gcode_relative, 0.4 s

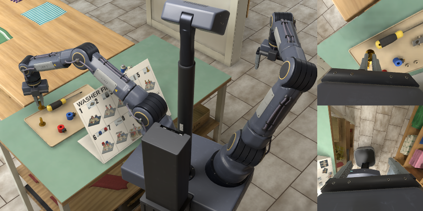R 418 -152 364, 0 0 -100, 0 -100 0, 110. L 13 793 89, 0 1 -100, 66 -75 -1, 11. Base. Camera -909 -441 1383, 62 39 -68, 51 -86 -2

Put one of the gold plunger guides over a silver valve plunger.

T2 G91 G1 X85.2 Y-37.1 Z12.1 A0.0 B0.0 C0.0 S0.0
